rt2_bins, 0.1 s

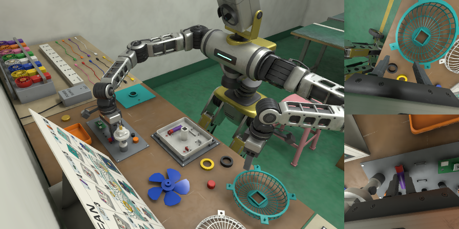R 573 -133 24, 0 17 -98, 1 -98 -17, 17. L 286 324 100, 0 0 -100, 96 27 0, 64. Base. Camera 845 585 718, -49 -61 -62, -79 61 2

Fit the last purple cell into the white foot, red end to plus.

0 128 128 133 128 128 128 255 128 128 128 128 128 128 107 128 128 128
